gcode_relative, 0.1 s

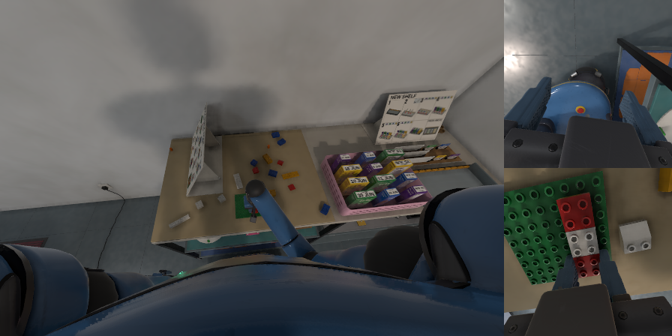R 378 -52 875, 0 0 -100, -1 -100 0, 30. L 120 452 600, 0 0 -100, 98 -18 0, 94. Base. Camera 98 -8 1681, 54 -6 -84, -11 -99 0

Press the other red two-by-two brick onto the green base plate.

T1 G91 G1 X0.0 Y-0.1 Z0.5 A0.0 B0.0 C0.0 S44.5
